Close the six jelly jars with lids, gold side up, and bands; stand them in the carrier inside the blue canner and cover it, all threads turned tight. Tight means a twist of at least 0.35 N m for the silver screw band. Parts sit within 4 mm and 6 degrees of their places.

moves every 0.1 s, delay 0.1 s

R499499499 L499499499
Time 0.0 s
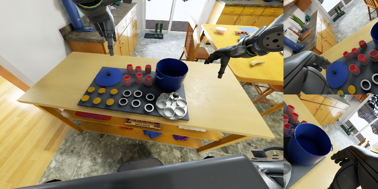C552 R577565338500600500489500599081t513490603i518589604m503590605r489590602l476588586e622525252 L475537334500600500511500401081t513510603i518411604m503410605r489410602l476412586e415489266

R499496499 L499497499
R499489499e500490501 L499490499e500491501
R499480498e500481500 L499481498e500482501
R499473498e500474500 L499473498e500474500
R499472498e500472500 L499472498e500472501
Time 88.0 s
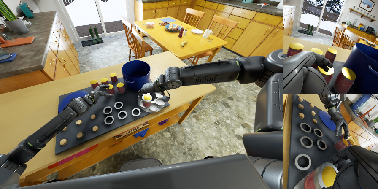C552 R509609331501600505407498537048t512508604i519568605m505570606r492536547l481535542e599541301 L444617354574549546553500415067t513500605i520421605m505421606r491466555l482467550e387596249

R531492509499526500500 L469507521500493501500
R530492512500526500500 L482509512
R529492515500526500500e515501486
R529494516500526500500e510501489 L497503501
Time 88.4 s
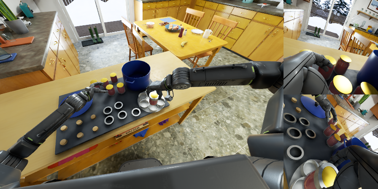C552 R519607334502600504421499561048t512508604i519568605m505570606r492536547l481535542e605542295 L436619360571550550557500418067t513500605i520421605m505421606r491466555l482467550e387595251

R528498517500526500500e509502491
R527506516500525500500e506505494
R524517515500524500500
R519524511500519500500
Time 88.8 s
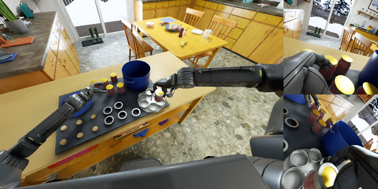C552 R527608340502600503440499580048t512508604i519568605m505570606r492536547l481535542e608544293 L436620360571550550558500418067t513500605i520421605m505421606r491466555l482467550e387596251

R512525507
R506520502500506500500
R502511500
hold
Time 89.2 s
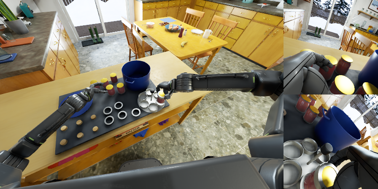C552 R530616342503600502449499586048t512508604i519568605m505570606r492536547l481535542e607547293 L436620360571550550558500418067t513500605i520421605m505421606r491466555l482467550e387596250

hold
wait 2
R500502500500500499500t504534491i499484497m500482495
R500506500t503532493i499485498m500483496
R500512500501500498500t503530494i499486498m500484496
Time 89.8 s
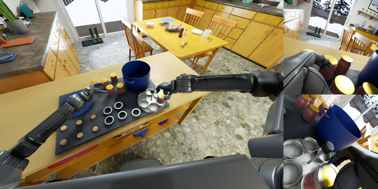C552 R530616342503600502449499586049t512508605i519569605m506570606r492536547l481535542e607548294 L436620360571550550558500418067t513500605i520421605m505421606r491466555l482467550e387596251

R500515500t502529494m500485496
R500515499t502528494i498487498
R500513499500500500500t501521497i499490499m500489498
Rt500507500i500497500m500496500
